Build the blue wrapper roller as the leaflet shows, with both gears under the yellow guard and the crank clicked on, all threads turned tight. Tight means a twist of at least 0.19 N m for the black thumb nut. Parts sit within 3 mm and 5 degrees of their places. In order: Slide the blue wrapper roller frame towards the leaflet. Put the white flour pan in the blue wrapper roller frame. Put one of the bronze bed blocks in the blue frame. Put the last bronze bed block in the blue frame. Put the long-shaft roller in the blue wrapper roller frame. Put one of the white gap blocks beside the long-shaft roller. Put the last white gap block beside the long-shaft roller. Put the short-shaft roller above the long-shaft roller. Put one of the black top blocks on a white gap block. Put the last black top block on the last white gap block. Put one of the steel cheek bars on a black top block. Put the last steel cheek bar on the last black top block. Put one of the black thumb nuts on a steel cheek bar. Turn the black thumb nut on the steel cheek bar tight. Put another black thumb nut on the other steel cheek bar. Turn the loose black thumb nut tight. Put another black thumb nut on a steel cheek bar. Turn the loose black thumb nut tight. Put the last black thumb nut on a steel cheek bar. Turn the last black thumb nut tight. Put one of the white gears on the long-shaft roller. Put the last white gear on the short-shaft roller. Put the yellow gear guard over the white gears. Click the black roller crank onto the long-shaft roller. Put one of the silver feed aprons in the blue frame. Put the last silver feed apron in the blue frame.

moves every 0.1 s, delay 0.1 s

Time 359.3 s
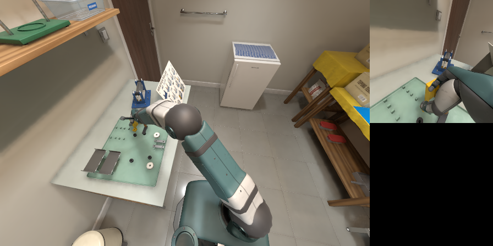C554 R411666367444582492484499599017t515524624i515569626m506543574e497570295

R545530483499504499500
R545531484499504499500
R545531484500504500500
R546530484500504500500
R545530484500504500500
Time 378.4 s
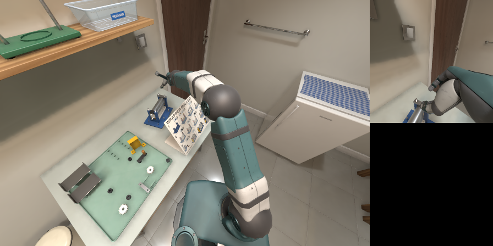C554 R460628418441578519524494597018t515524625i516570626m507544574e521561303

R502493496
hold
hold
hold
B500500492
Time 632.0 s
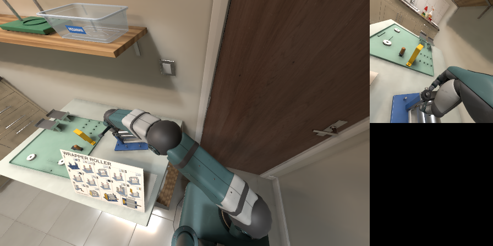C554 R388666348497600496421500562022t515520624i515570625m506544572e483581290

R499501495524464489500m500500502
R500501494529461490500
R501501494531464494500
R501501495526473497500
R502501497518483499500
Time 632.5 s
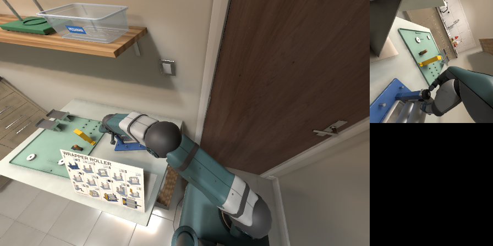C554 R388666347502592539400499508019t515523625i515571625m506544574e483578286

R501501499509492500500
hold
hold
R500500500500500500500t500506500i500495500
Ri500491500
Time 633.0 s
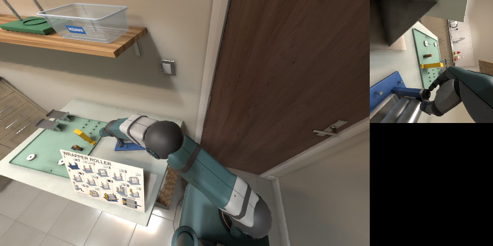C554 R388666347496584554400500492019t515523625i515571625m506544574e484575285

Ri500496500
Rt500505500i500501500
Rt500504499i500495499
Rt501517494i502481494m500500498
Rt503530487i505467486m500500497
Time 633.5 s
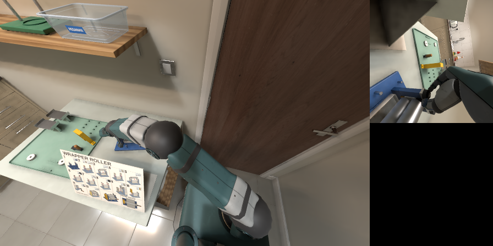C554 R387666347496584554400500492010t515530624i515567625m506544574e484576285

R501499500t505536482i508461480m500500497
R501499500499501500500t504534483i507463481m500500497
R500499501495504500500t504534483i507462480m500500497
R500498502489510500500t504532484i507464482m500500497
R499498504480519501500t503530486i506466484m500500497
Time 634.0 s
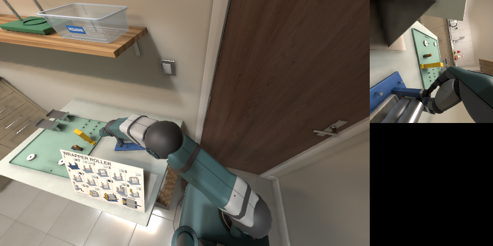C554 R387666347497585552400500494006t516534623i515565625m506544570e484576285

R499498505473529503500t502527488i506468486m500500497
R500498505470537508500t501525490i505471488m500500497
R502499505471540511500t501523491i504472489m500500497
R503499505477534511500t502522492i504474490m500500497
R503500503485525509500t503521492m500501498
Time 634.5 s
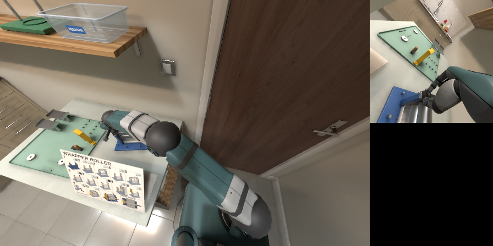C554 R388666348503600507411499546006t514533623i519565626m506544565e482581289

R502500501492513506500t507525490i497471487
Rt508527488i499470486
Rt509527488
R501500500500500500500t506526489i503472488
Rt503525490i503474489
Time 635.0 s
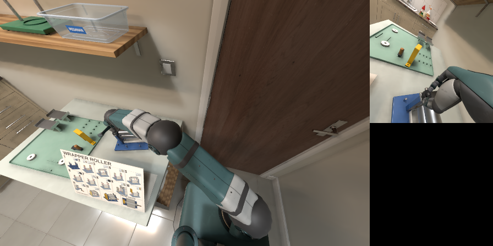C554 R388666348494600493424500565007t516532624i517564625m506545563e483581290

Rt501523491
Rt502518494i499480493
R500499499t505505499i489494498
Rt508497501i490504500
Rt505496500i497503499
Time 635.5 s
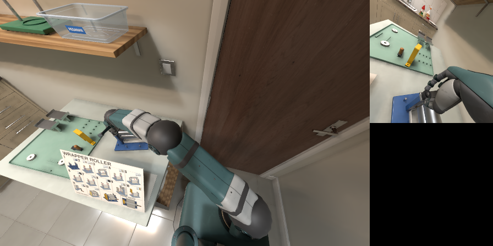C554 R388666348494600493424500565006t513533623i521564626m506545563e483581290

R501500501501499500500t502495500i499505500
Rt499492500i498506500m500499505
R500499500501498499500i497505500m500500506
R499499499504493497500t498496501i498501500m500500506
R499500498508485494500m500500506
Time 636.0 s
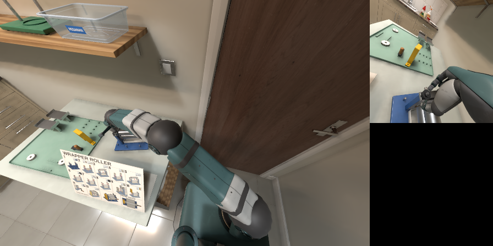C554 R388666348495600494423500564018t517524624i517571625m506544567e483581290

R498501496517474491500m500499505
R498501495524464489500
R500501494529461490500m500500502
R501501495531464493500
R501501495526473497500m500500501
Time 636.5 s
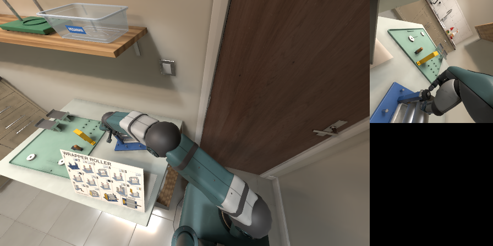C554 R388666348505596528402499520019t516523625i516571626m506544573e483580287

R501501496518483499500
R501501498509492500500
hold
hold
Rt499506500i499495500
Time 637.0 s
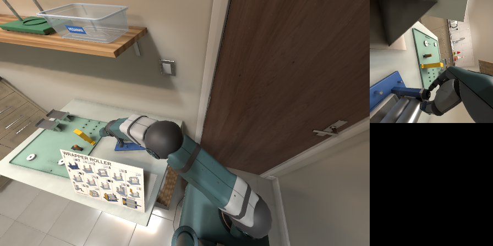C554 R388666347496584554400500492019t516523625i516571626m506543574e484576285

hold
Rt500506500i500494500
Rt500505500i500494500
Rt501510497i502489497m500500499
Rt502521492i504478492m500500497
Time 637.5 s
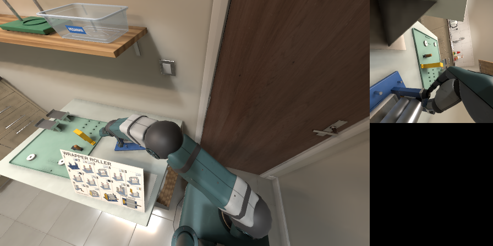C554 R387666347496584554400500492009t515530625i515566626m506543574e484576285

R501500501t501516494i503482493
R501499501495504500500t502517494i503480493m500500497
R500498502489510500500t502525490i504472488m500500497
R500498504480519501500t503529487i505468485m500500497
R500498505473529503500m500500497
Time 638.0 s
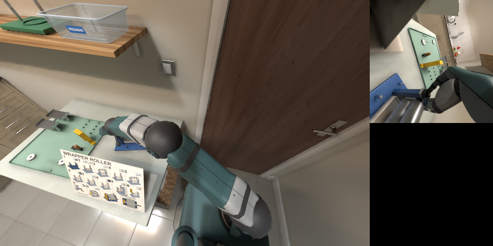C554 R387666348500589545400500502006t516533624i516564625m506544570e483577286

R501498506470537508500t504530487i505467485m500500497
R502499506471540511500t504529487m500500497
R503499505477535511500t504528488i504469486m500500497
R503500504484525509500t503527489i505472488m500500497
R502500502492513506500t502524490i504474490
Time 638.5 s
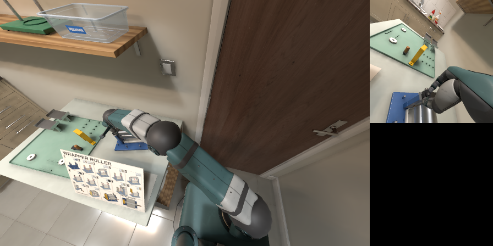C554 R388666348498600497419500559006t516532624i516564625m507544565e483582290

Rt502523491i504476491m500501498
Rt503521492i501477491
R500500499500500500500t508525489i495472486
Rt509528488i500470485
R501500501t508527489i501471487
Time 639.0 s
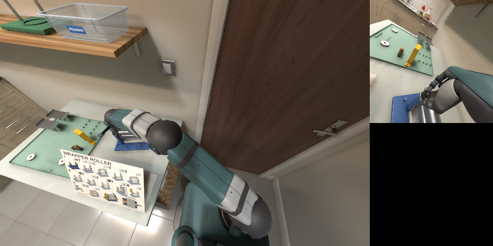C554 R388666348494600493424500565006t514532623i518563625m507545563e483581290

Rt505521493i502478492
Rt499508498i502493498
Rt496499499i501501500
Rt496497499i501503500
R500500500500499500500t497496499i501505500
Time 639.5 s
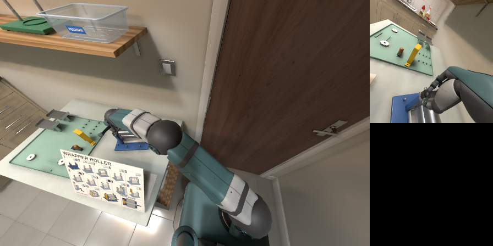C554 R388666348494600493424500565009t516530624i517565625m507545563e483581290

R500500500501499500500t499493500i500506500m500499505
R500499499501498499500t500494501i498505500m500498507
R500499499504493497500t501496501i498501500m500498508
R499499499509485494500i498499500m500500506
R498500497517474491500m500501504
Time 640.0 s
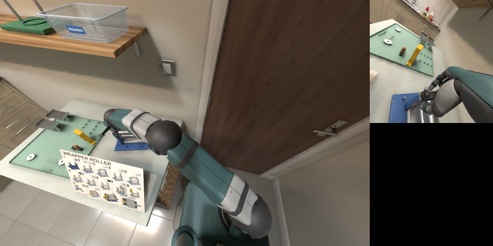C554 R388666348498600497420500560018t515523624i516571625m507543570e483581290

R498501495524464489500m500501503
R499501494529461490500
R501501494531464493500
R501501495526473497500
R501501496518483499500
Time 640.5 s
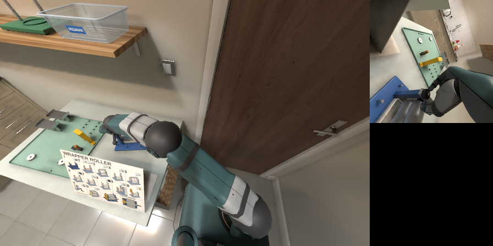C554 R388666348501590544400500503019t515523624i516570625m507543574e483578286

R501501498509492500500
hold
hold
hold
R500500501500500500500t500505500i499495500
hold
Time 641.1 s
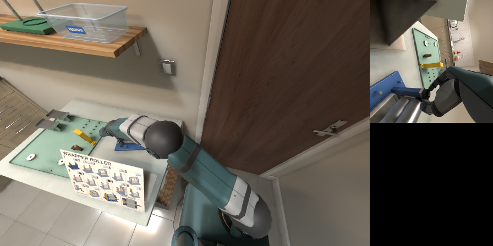C554 R388666347496584554400500492019t515523624i516570625m507544574e484576285

Ri500495500
Rt500504500i500499500
Rt500504500
hold
Rt500502499i501494498
